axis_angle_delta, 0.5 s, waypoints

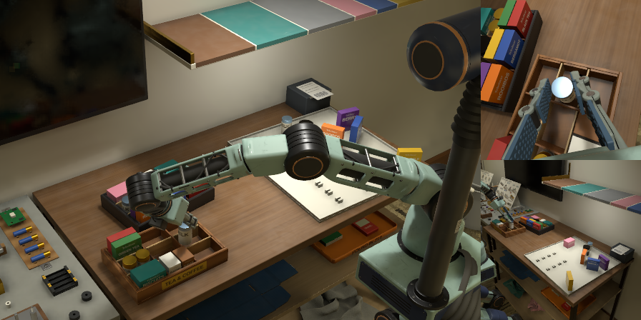R 461 414 110, 33 -55 -76, -86 -51 -1, 33. Base. Camera -628 1072 1163, 66 -50 -56, -59 -81 3

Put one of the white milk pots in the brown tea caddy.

position: 0.0 0.0 -2.9; gripper: 3.0
